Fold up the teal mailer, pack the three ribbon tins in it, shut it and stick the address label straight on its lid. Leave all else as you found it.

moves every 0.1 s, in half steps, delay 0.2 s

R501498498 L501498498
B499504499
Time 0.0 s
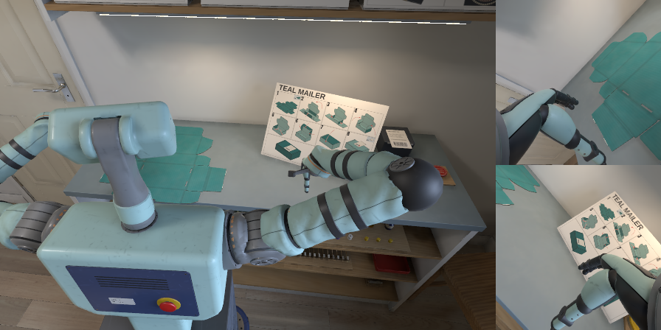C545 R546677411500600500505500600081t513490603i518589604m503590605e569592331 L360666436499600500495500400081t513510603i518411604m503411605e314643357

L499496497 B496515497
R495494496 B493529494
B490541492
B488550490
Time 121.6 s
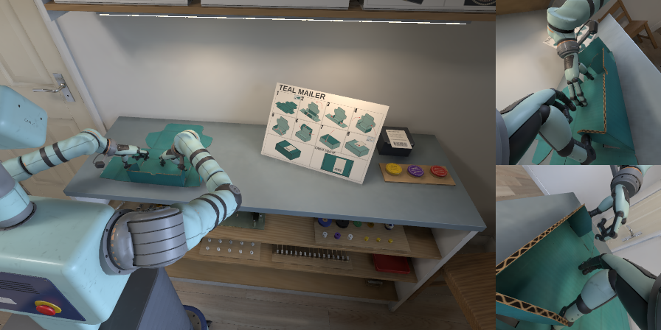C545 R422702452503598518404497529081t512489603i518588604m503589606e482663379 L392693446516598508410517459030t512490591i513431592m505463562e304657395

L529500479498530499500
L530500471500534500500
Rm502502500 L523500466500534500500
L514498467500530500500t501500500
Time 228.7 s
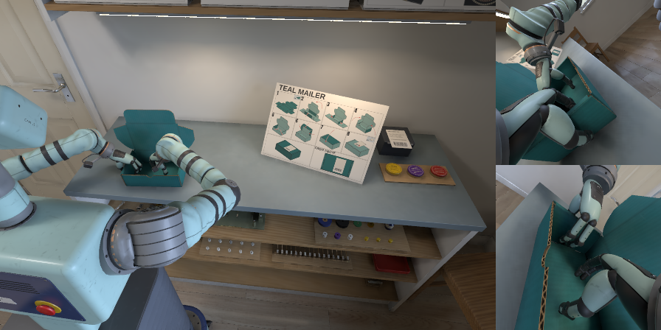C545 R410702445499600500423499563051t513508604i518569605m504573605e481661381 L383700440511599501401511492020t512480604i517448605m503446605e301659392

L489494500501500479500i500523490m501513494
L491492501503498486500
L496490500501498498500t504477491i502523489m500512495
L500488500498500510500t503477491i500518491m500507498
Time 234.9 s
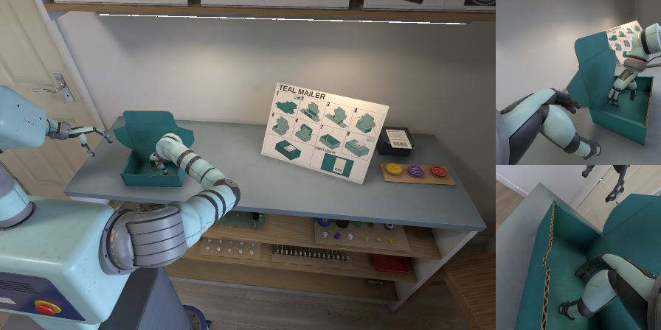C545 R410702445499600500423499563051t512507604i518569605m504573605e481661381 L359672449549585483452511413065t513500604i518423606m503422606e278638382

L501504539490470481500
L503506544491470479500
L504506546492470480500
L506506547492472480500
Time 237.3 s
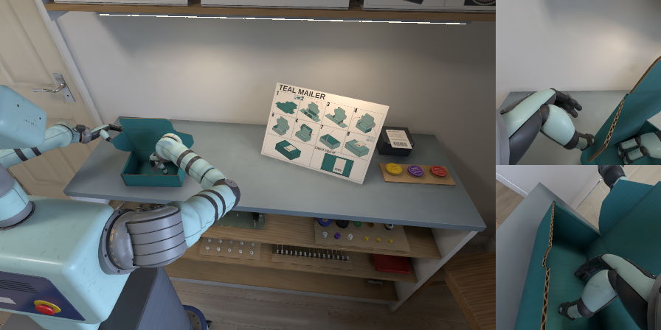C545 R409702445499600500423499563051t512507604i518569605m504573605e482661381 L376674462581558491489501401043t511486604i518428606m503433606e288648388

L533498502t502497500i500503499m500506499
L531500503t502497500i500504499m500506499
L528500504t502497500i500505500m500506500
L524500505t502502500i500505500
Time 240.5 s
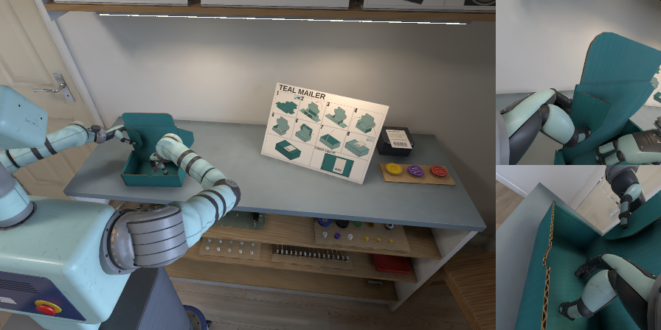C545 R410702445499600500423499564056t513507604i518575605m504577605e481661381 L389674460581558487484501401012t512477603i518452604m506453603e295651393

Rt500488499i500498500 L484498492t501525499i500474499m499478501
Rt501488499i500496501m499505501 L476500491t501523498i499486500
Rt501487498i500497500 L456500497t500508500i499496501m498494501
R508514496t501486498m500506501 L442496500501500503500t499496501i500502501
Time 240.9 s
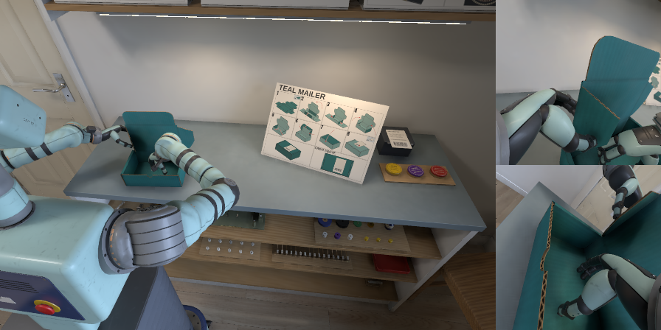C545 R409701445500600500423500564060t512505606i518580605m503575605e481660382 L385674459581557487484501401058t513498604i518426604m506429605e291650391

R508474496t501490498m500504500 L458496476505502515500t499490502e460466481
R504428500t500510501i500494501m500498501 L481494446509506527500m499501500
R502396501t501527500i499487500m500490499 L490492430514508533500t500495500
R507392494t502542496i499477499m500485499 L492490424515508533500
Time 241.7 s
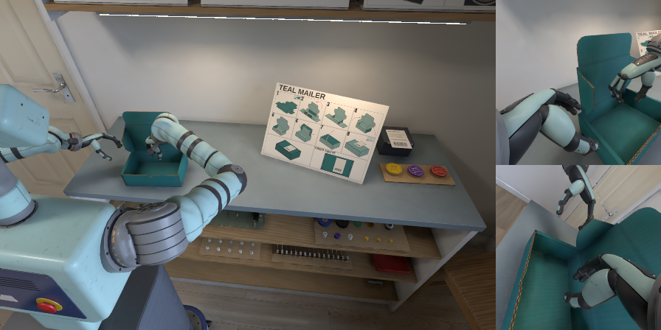C545 R413679444500600502424499565027t514525604i517561606m503568605e488650385 L372674442560579492478507403056t513495604i518427605m504427605e279639383

R588488469502516511500e567506433 L521496467517516530500
R578490490492518521500 L528498481518520526500
R565494509485518524500 L533498491516520525500
R552494521481516527500 L536498496516520525500
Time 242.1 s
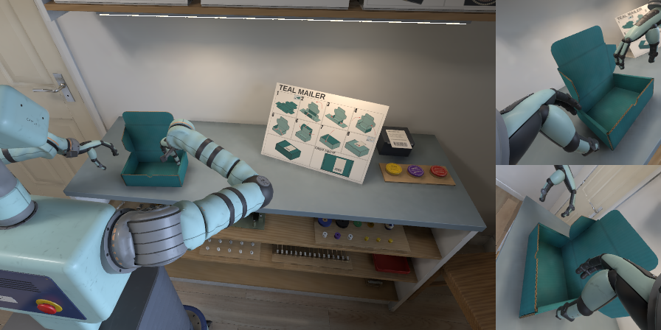C545 R433673435495599509433490574063t513501605i518577606m503577606e508649369 L374674431537593499465513407056t513495604i518427605m504427605e280637386

R546494525481516529500 L537500499517522523500
R544496525483516530500 L537500499517522523500
R545496523483516528500 L539498497517522523500
R543494522483516528500 L540498500516524521500
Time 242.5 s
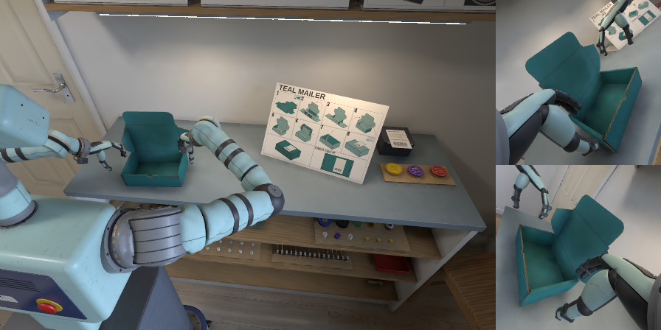C545 R443672439477597498444488582064t513501605i518577606m503577605e511648365 L380674431521598505450515415056t513495604i518427605m504427605e287638392

R540496525483516528500 L544500508513526522500
R535498528486518527500 L551504519508526520500
R526500533488522526500 L559510543495524513500
R517504536489526524500 L563518560482522508500
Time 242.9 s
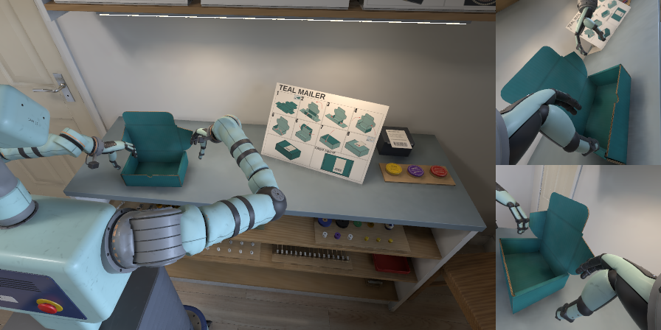C545 R452671445454588489459490590064t513501605i518577606m503577605e512650364 L390675433504599514431513429056t513495604i518427605m504427605e300638403

R508504541491528524500 L551542553480516503500
R503504544494528523500 L534568536485510499500
R497504542494530521500 L515590518492506497500
R496504541493530519500 L500596504
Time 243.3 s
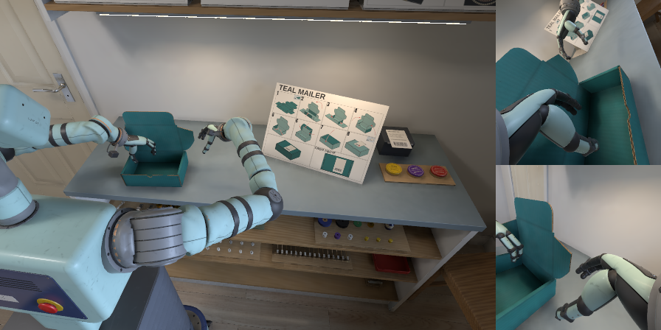C545 R456672455436576493479492597064t513501605i518577606m503577605e509653366 L402683445499600502421501439056t513495604i518427605m504427605e314640408

R495504543495530519500 L497572497
R496506545494530521500 L498542495
R486506555495528519500 L497528497
R478504560496524516500 L499524497
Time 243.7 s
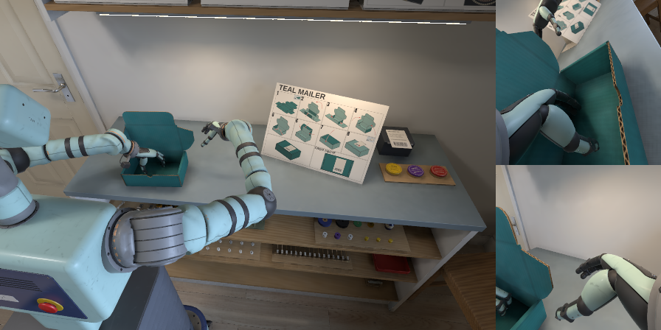C545 R455673464425567503499495600064t513501605i518577606m503577605e506655368 L404699446500600500419500441056t513495604i518427605m504427605e316648406

R483502541497516509500 L496522499m500499500
R492500516
L496522499m500498501
Lt501499501i499500500
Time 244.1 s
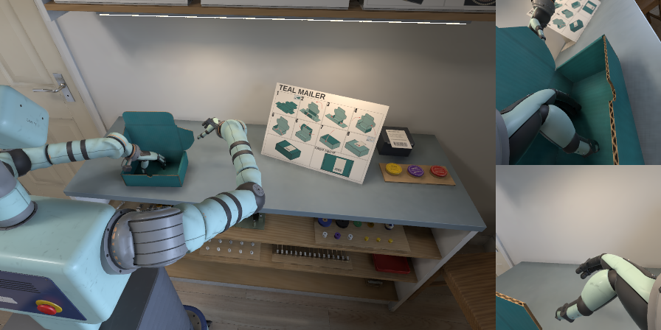C545 R452674475419557513516501599064t513501605i518577606m503577605e498656374 L404702446500600501419501441056t512496604i518426605m503427605e317650405

hold
Lt501498501m500497501
R497498503
R498498506 Lm501496502
Li500500501
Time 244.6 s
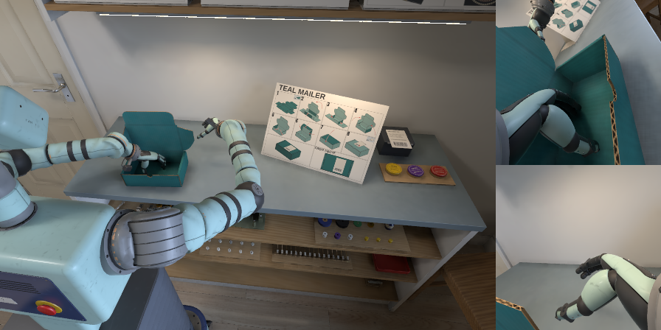C545 R452674475419557513517500599064t513501605i518577606m503577605e498656374 L404702446500600500419500441056t512496604i518427605m503428605e317650406

Lt502498501
Lt501497501
Lm500495501
R485500499t500502500i500496500m500495500 Li500499500m500497501
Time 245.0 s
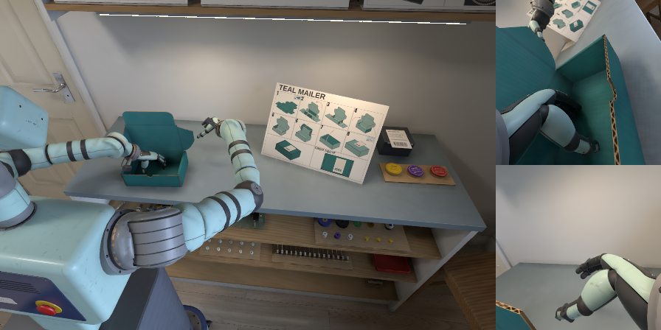C545 R451674476419557513516500599064t513501605i518577606m503577605e498656375 L404702446500600501419501441056t513496605i518427606m504428605e317650406

R461502496 Lt501489500i500505500m500502500
R455500483500496500500m500495500 Lt501478497i499512499m500506499
R472498466500490500500t500502500i500496500m500495500 Lt502467493i499520497m500510498
R484500456500484500500t500502500i500496500m500495500 Lt502468494i499519498
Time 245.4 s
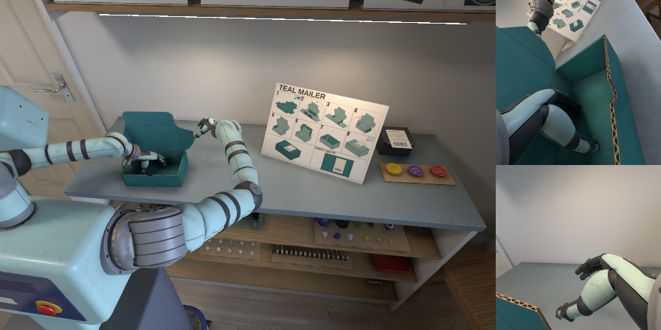C545 R446674474419557513516500599059t513502605i518574606m503573605e497656375 L404702446500600501419501441056t513495605i518427606m504428605e317650406

R484500450500478500500i500496500m500495500 Lt502476497i500514499m500503500
R477498453499474502500t500502500i500496500m500495500 Lt501494500i500500501m500497501
R468498459499472502500t500501500i500495500m500495500 Lt499516504i501494502m500499502
R461496467500478500500t501501500m500494500 L491520495t499522503i501484502m500492502
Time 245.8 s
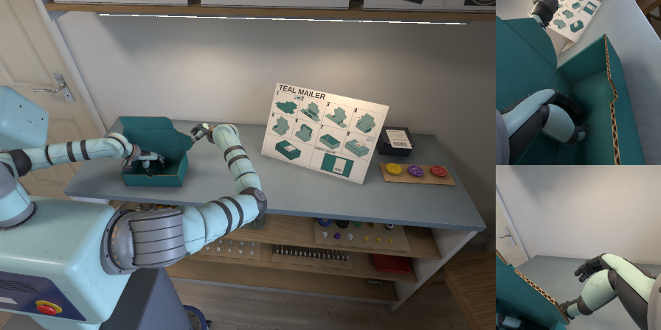C545 R442675464418558503503500600049t513508605i518570606m503568606e500658371 L404702446501600501419502441017t514469601i517443604m504437604e317650405

R458496476500486500500t502502500i500495500m500494500 Lt499529502i501477501m500487502
R461498490t503503500i500495500m500494500 Lt498532501i501475500m500485501
R465500502t503504500i500494500m500494500 Lt498533500i501476499m500486501
R469500508t502505500i500494500m500494500 Lt498532499i501489499m500489501
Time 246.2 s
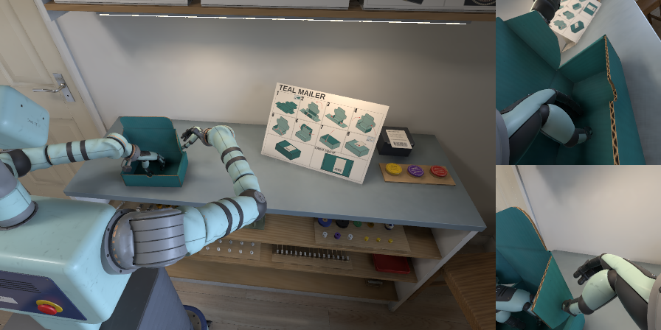C545 R434674458419557491489499599036t510514605i518564606m503560606e499660371 L404702446502600501419502441039t514480603i518427605m504430605e317650405

R472498507i500494500m500494500 Lt499533498i500504501
R473496505500500500500t501505500i500494500m500494500 Lt499531496i499509501
R476498506t501506500i500494500m500494500 Lt500523495i499509501m499497500
R481500506t502500500i500494500m500494500 Lt500505498m499500501
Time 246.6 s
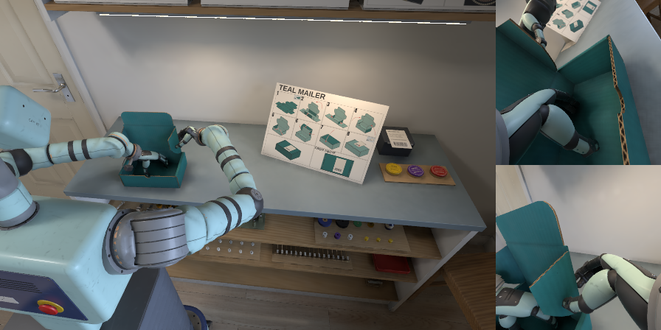C545 R429674458418557491489500599026t511517605i518557606m503553606e497660373 L404702446501600501419501441074t512507603i518421605m504420604e317650405

R487500506i500494500m500494500 Lt500486503i500507501m499502502
R489500507i500494500m500494500 L494518500496498505500t500481504i500508501m499504503
R492498505i500494500m500494500 Lt500481503i500509501m499505503
R492498505i500493500m500499500 L494520500t501480502i500509500m499507502
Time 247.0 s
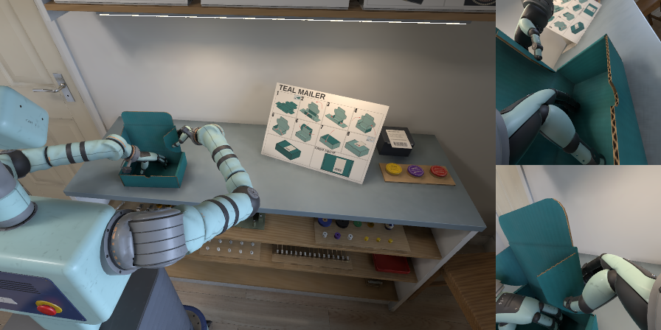C545 R426674459418557491488500599020t510516605i518550606m503546606e495660374 L404702446502600502420503441077t512510602i518422605m504419604e316651405

R491500507i500493499m500500499 Lt501481501m499508502
Rt504521495i499489495m501494496 Lt502481500m499510501
R495500507t506536487i498482489m501488493 Lt502481500m499511501
Rt507546477i497476483m501485491 Lt502483500i500499500m499513501
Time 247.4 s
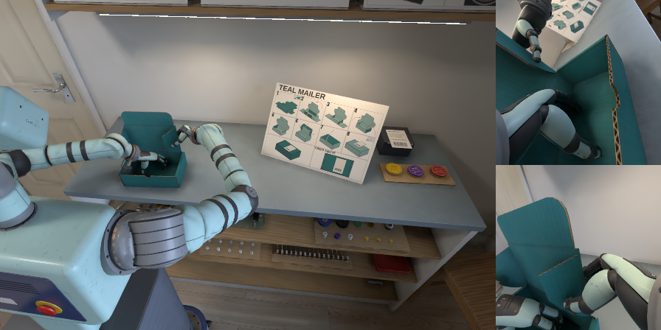C545 R425674460418557491488499599014t511517604i518543605m504544605e494660375 L404702446501600502420502441063t512500604i518430605m504419605e317650405

Rt505535481 Lt502484499i500496500m499514500
Rt504530486i498480489m501489495 Lm499516500
Rt503524490i498484492m501491496 Lt501485500m499517500
Lt501485500m500516500
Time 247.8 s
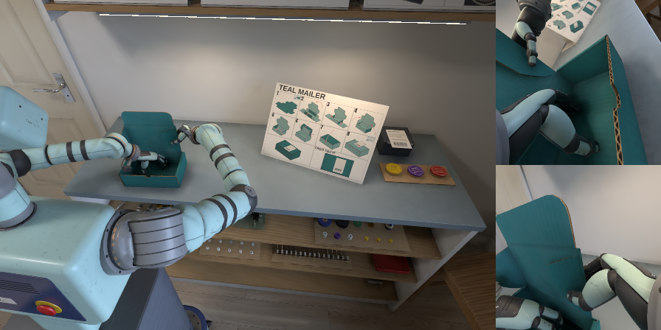C545 R424675460418557491489500599000t512527603i517540603m504539603e493660375 L404702446501600501419501441059t513495604i518428605m503421605e317650405

Rm501491495 Lt501487500m500516500
hold
hold
Rt502526489
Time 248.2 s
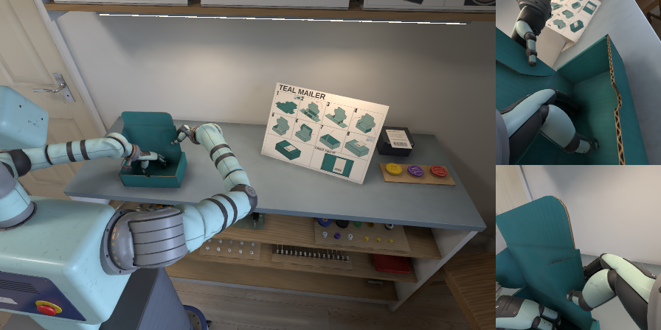C545 R425675461418557491489499599001t512526603i518540604m503539604e494660375 L404702446501600501420501441053t513493604i518427605m503429605e317650405

Lt500489500m500507500
hold
R500498500 Lt500490501m501504500
Lt500491501
Lm501502500
Rt501525489i498485492m501490494 Lt499492500
Lt499493500m500499501
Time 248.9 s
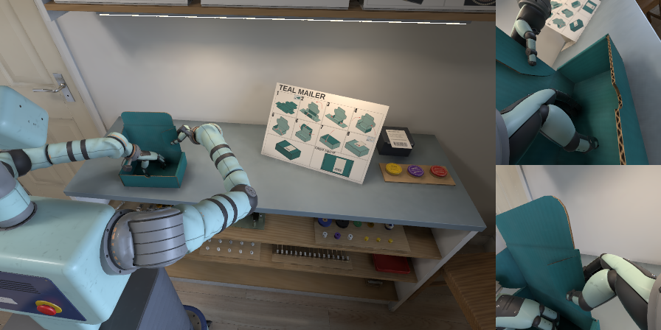C545 R425675460418557491489499599001t512526603i518540604m504539604e494660375 L404702446500600500420500440050t513492605i518427605m504432605e317649406

Rt500519493i498489494m501492495 Lt499494500m500498501
R501498498t500507498i500496498m501497498 Lt499501501i500494500m500491501
Rt501500500i500501500m501500500 Lt498509501i500486500m500482501
R503500499t501499500i499502500m501502500 Lt498517499i500482498m500476500
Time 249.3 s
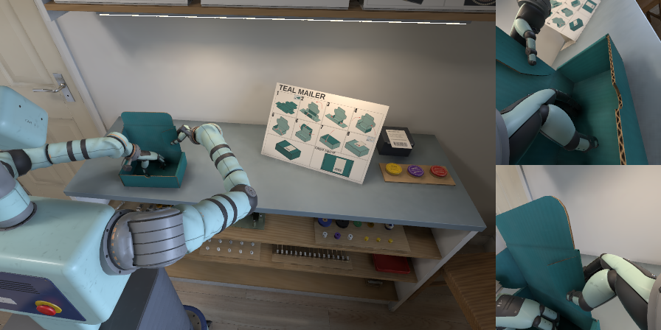C545 R425675460418557491489499599002t511525604i519540604m503539604e494660375 L404702446499600500420500440050t513491605i518426605m504432605e317649406

R505500498t500499500i500502500m500502500 Lt499520497i500489498m500474499
R506498496t500499500i500502500m500502500 Lt499522494i500497499m500477497
R507498494t500496499i500507500m500507500 Lt500524493m500485497
R507496492t500491500i500516500m500515500 Lt500523492m500502500
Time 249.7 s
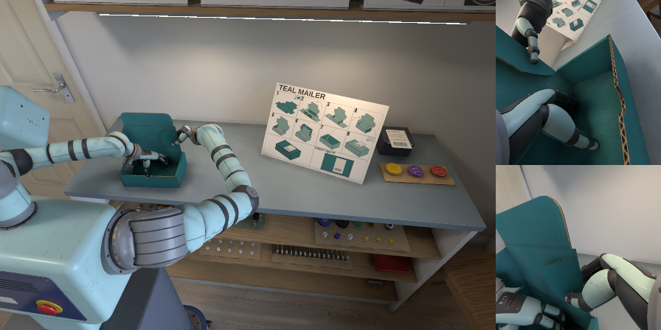C545 R426675460418557491489500599009t512521604i519544605m504543605e495660374 L405702446499600500420499440077t512496606i518410604m503405605e318649406

R510496491t500485500i500525499m500522499 Lt501519494m500509502
R516498491t501480500i499525500m500521500 Lt501508497i500503501m500514504
R527500491t501476498i499520500m500521500 Lt501502499m499517504
R547498494t501484500i499515501m500518501 Lt502497501i499505502m499519504
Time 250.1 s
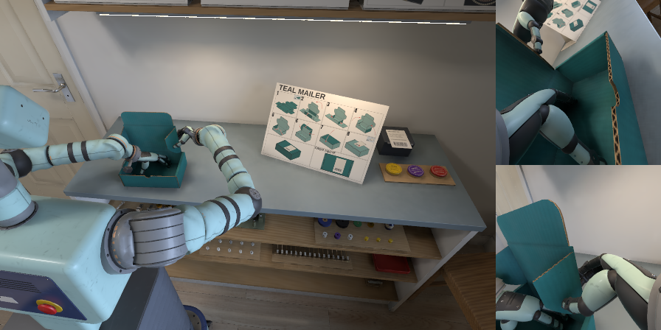C545 R429675458418557491489500599044t512508604i518566605m504562604e497660372 L404703446501600502420502441081t513518599i518408603m504398602e317651405

R561496497501500498500t500494500 L493504495t503494503i499505502m499521504
R562494489504498484500t500503501 L492468497t502491504i499505502m500522504
R556488480507498470500t500506501 L494428498t502489505m500520504
R557486472509498465500t500504500 L497400497t499495502i500501500m500503501
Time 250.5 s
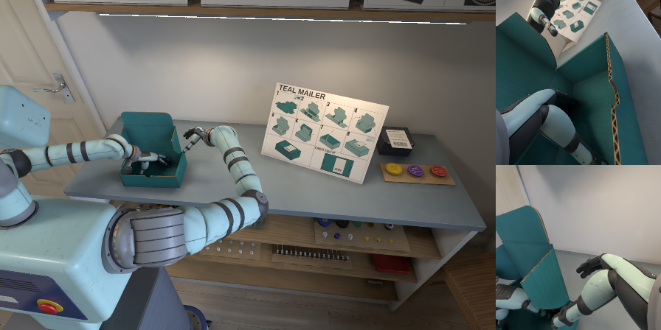C545 R441675457421561492488499599074t513494604i518581606m504580605e503658368 L404701446501600502420502440081t515514601i518412605m503414605e316649405

R563486463509498465500 L490396492500500500500t498499501i500498500m500493500
R572488454505502468500 L467410479504494495500m500490499
R581492449502506471500 L442430468508488490500
R581496442498510476500 L422450458509486486500m500496499
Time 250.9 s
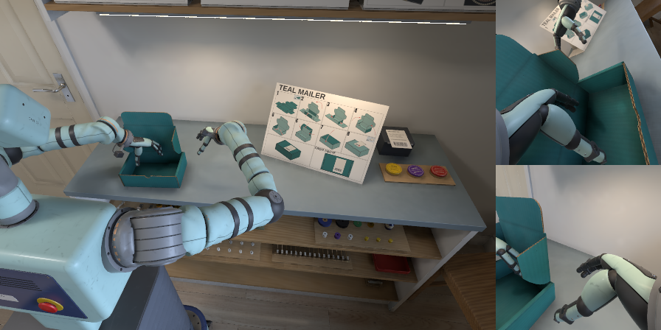C545 R454673451437578496487496599070t513498605i518581606m504580605e511652364 L402682445501600502420503440081t514509604i517413605m503416606e313640408

R580498438496514482500 L410466454512484485500t499501500i500499500
R583498437495514485500 L405474457512484485500
R583498437495514485500e533462429 L403478462509484488500
R585500437495514485500e526460429 L401482474505488491500
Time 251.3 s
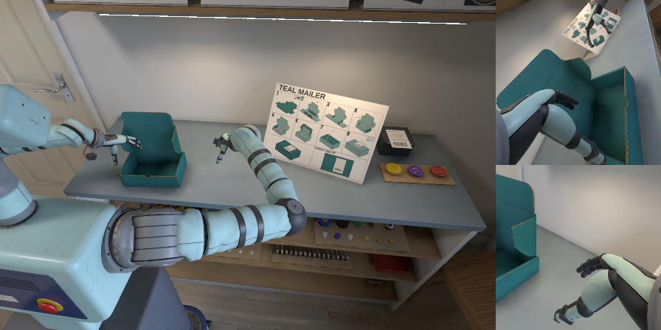C545 R475673437452588500497498600070t513498604i518581606m504580605e525641345 L383671436512598513430518431081t513511603i518411604m503410605e289635395

R585500437495516485500 L399486486504492495500
R585500437495516485500 L396488494503494497500
R585502437494514487500 L395490495503494497500
R585502437494514487500 L395488495503494497500
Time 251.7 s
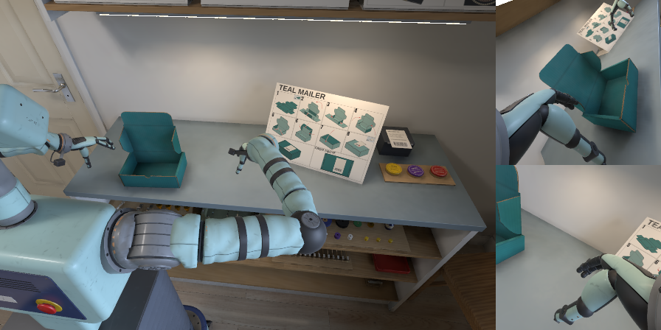C545 R495673424463593503509500600070t513498604i518581606m504580605e530629329 L361668432516597518436524427081t512511603i518411604m503410605e272624377

R585500437495516485500 L398488494503494497500
R579498442495516485500 L406490495503494499500
R571498447496512488500e489438466 L414490496503494499500
R556500457497510490500e494488464 L427492496
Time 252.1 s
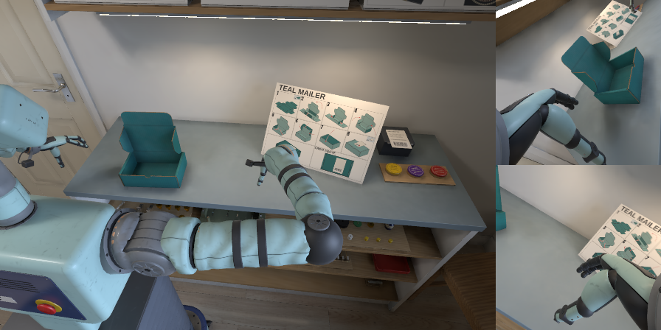C545 R513674411473596503520502598070t513498604i518581606m504580605e530610317 L340666431517596521439527425081t512511603i518411604m503410605e266605359

R545500465496508492500 L446494497501498498500
R538498473498508493500 L458494497501496498500
R532498476498506493500 L463494497
R531498473498506493500 L461494496502498501500e502484482
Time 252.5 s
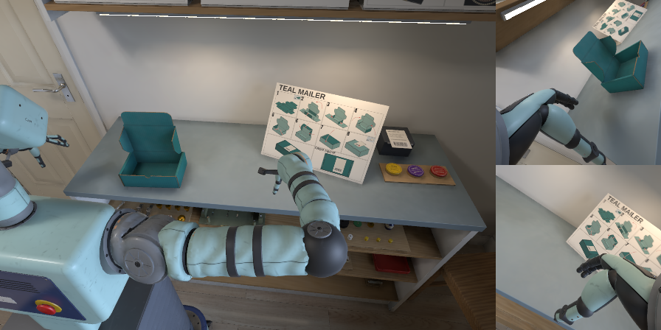C545 R524674404479598503526502596070t513498604i518581606m504580605e529611309 L327665430518596523442529424081t512511603i518411604m503410605e267594351

R533498474498506493500 L456494497502498501500e500496477
R536498471498508493500 L452492497e494504470
R540498466496508492500 L448492496501498498500e493508468
R542498467496508492500 L448492496503498499500
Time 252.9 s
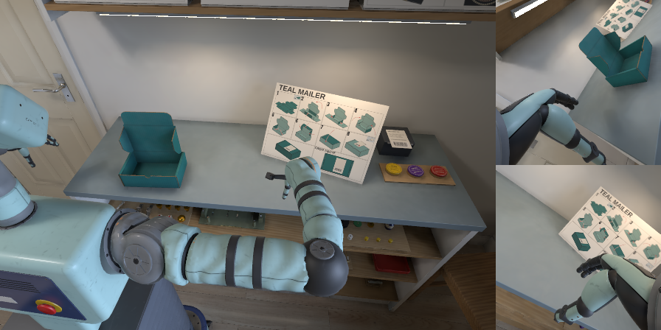C545 R531674400484599503530502595070t513498604i518581606m504580605e529614305 L319664430517595524443530423081t512511603i518411604m503410605e267592348

R550498463497508490500 L455494496503498499500
R565498451498512489500 L475496497
R579500442497514486500
R584500439495516485500
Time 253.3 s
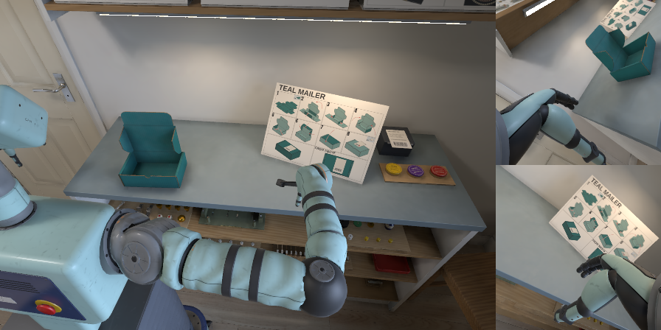C545 R544674390491600502538501593070t513498604i518581606m504580605e527619296 L309663429518595526445532423081t512511603i518411604m503410605e266594341

R571500447496514488500
R536498471
R509498493500502496500
R500498500499500497500
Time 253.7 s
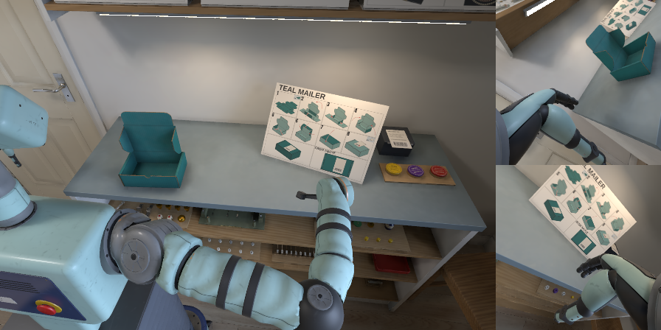C545 R558675380499600501546500589070t513498604i518581606m504580605e525622290 L309663429518595526445532423081t512511603i518411604m503410605e266594341

hold
hold
hold
hold
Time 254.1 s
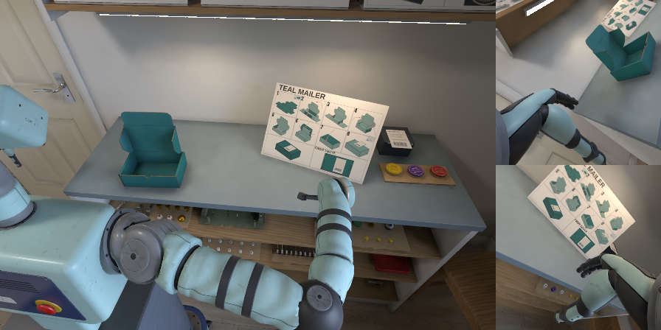C545 R559675380500600500546500589070t513498604i518581606m504580605e525622290 L309663429518595526445532423081t512511603i518411604m503410605e266594341

R499496497 L498496495
hold
R499496497
L499498497
hold
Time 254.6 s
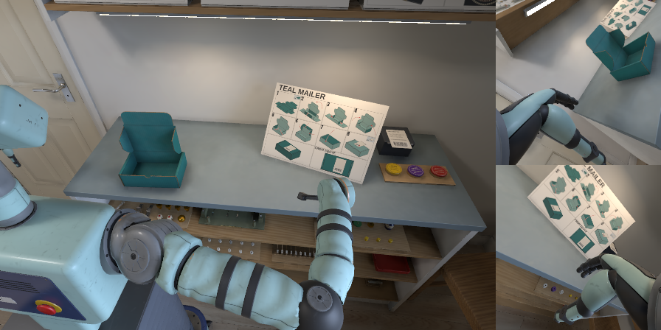C545 R559675380500600500546500589070t513498604i518581606m504580605e525622290 L309663429518595526445532423081t512511603i518411604m503410605e266594340

hold
B500496502
B500487505
B501476509
B501465514
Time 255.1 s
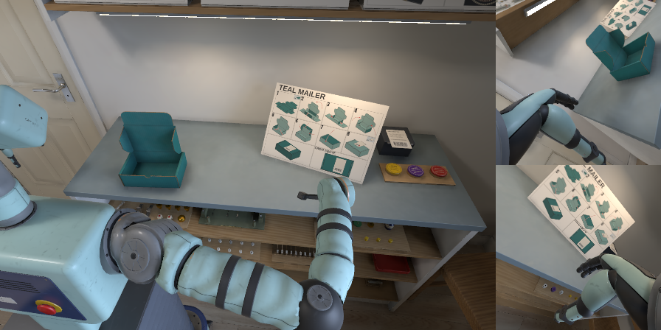C545 R559674381500600500545500589070t513498604i518581606m504580605e528622291 L309663428519595526446532422081t512511603i518411604m503410605e268594339

B501455518
B502448520
B502442522
B502437525
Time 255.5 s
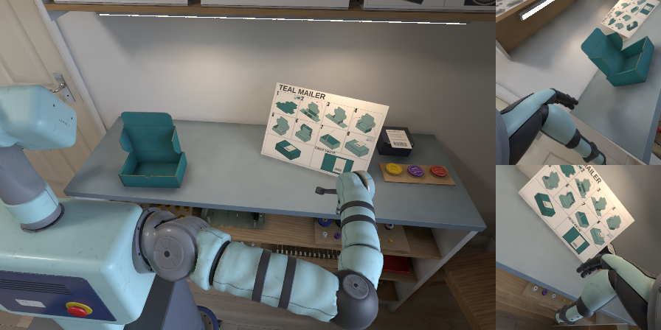C545 R576674388500600500541500591070t513498604i518581606m504580605e548622296 L323663422517595527450532420081t512511603i518411604m503410605e286594331

B503435526
B503434526
B503435525
B503439524
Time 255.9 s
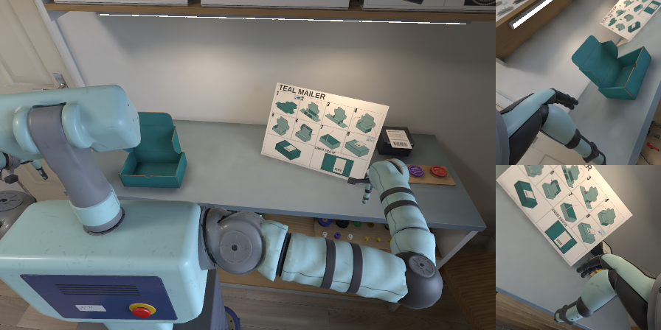C545 R598674399500600500533500594070t513498604i518581606m504580605e577622306 L344663414515595528456532416081t512511603i518411604m503410605e314594320

B502445522
B501451520
B501459516
B501469512
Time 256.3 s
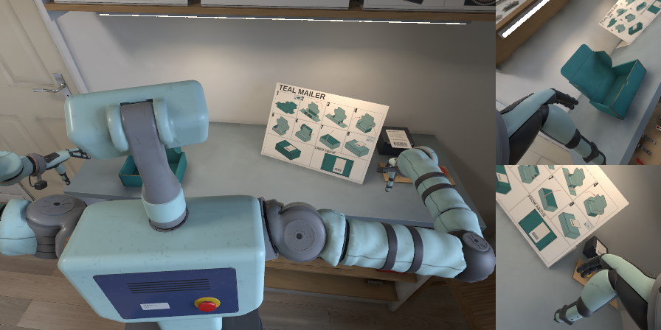C545 R617675411499600500527500596070t513498604i518581606m504580605e602622316 L363662408512595529462531413081t512511603i518411604m503410605e338594313

B501480508
B500490504
hold
hold
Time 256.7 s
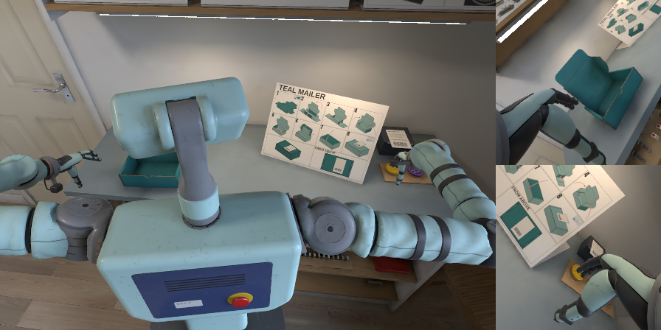C545 R625675416500600500524500597070t513498604i518581606m504580605e612622321 L370662407511595529464531412081t512511603i518411604m503410605e348594310

hold
hold
hold
hold
